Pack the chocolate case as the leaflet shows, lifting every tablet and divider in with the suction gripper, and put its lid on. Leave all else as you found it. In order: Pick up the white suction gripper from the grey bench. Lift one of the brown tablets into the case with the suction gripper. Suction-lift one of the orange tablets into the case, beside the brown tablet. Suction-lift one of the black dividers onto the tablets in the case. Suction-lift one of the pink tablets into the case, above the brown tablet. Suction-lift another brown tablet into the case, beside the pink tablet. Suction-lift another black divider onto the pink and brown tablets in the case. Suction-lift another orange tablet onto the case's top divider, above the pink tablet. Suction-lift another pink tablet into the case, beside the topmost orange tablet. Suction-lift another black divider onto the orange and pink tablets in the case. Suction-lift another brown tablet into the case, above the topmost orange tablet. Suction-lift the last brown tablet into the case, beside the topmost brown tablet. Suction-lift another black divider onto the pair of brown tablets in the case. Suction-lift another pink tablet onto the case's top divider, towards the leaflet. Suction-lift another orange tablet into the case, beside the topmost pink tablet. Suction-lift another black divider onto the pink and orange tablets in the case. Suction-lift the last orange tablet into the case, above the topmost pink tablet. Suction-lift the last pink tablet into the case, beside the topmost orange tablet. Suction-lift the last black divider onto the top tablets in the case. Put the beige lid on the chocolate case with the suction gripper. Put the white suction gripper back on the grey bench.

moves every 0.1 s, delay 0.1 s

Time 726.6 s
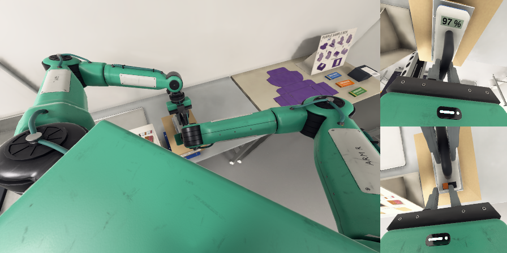C559 R491649321482588543593500538026e591574300 L488643341513593466593500537018e391572346

R514499468 L502497499
R518499462 L503493501
R524496460 L506487510500499500500
R529493464 L511483522e511493508
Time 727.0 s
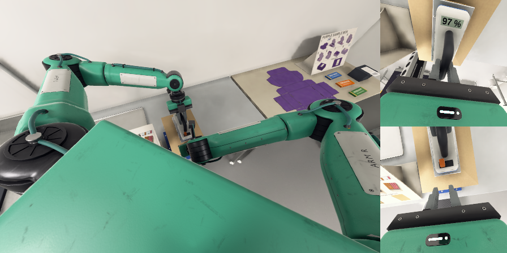C559 R499648306482588543593500538026e597575297 L489641343514593466593500538018e392571346

R533490472 L518487536501498500500e521494513
R535487481 L525494549501497500500e529499516
R533486493500500500500 L528498556500496500500e536504517
R529487502 L528498558500496500500e538504516
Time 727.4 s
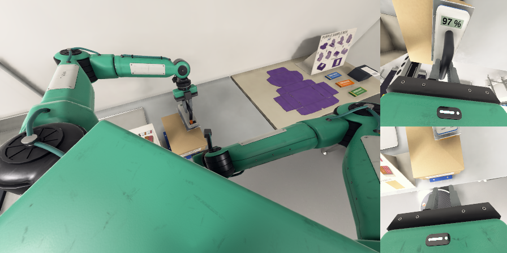C559 R513643298482588543593500538026e611570291 L498638363515593466591501541018e403571353

R522488505 L528500559501496500500e543502516
R516490504 L528504558501496500500e547506514
R509494502 L527512556501496499500e551510512
R504497500 L526520552501496499500e552512508
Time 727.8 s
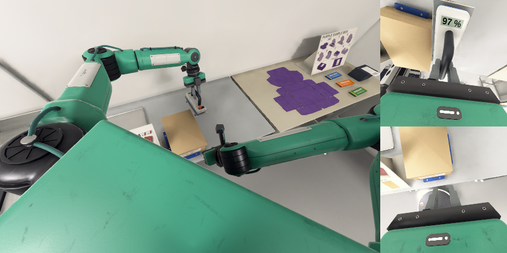C559 R520639300482588543593501538026e618564286 L509642389517593467589500546018e423573359

L521526542502497500500e550515505
L514529528502498500500e541516502
L507529514
L502529504
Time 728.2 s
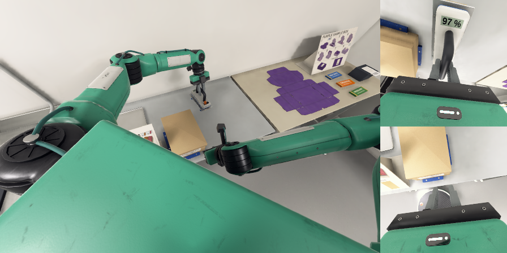C559 R520639300482588543593501537026e618564285 L516654403518593468587500549018e438580359

R500499498 L500527499
L500524498
L500517498
L500510498
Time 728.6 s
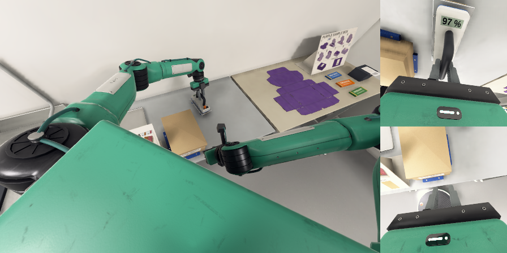C559 R521639300482588543593500538026e619564285 L516666403518593469587499549018e442586358

hold
L499499498
hold
hold
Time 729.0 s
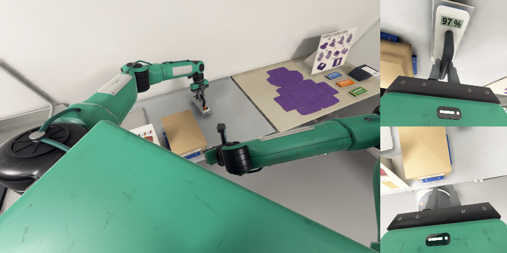C559 R521639301482588543593500538026e619564286 L516667403518593469587499549018e443586358

hold
hold
R499500499
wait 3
R500499499500500500534 L500500498500500500540
L500500498500499500540
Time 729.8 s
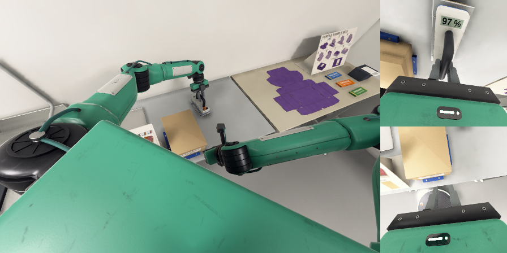C559 R520639301482588543593500538026e618564286 L516667403518593469587499549018e443586358

L500500498500499500539
L500499499500500500500
hold
hold
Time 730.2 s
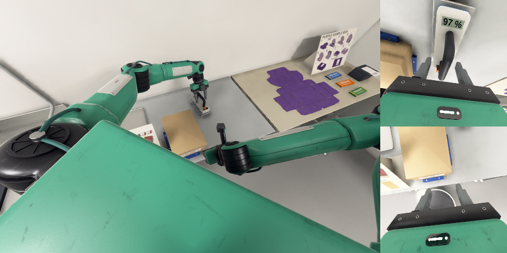C559 R520639301482588543593500538060e619564286 L516667403518593469587500550060e443587358

L500496499
L499493499
L499484500
L498471501e498485505
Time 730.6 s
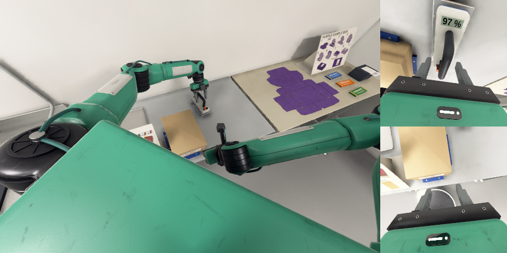C559 R520639301482588543593501537060e618564286 L515665403518593469587500550060e442585358

L499461498e494479506
L502456490
L508460477
L513468463
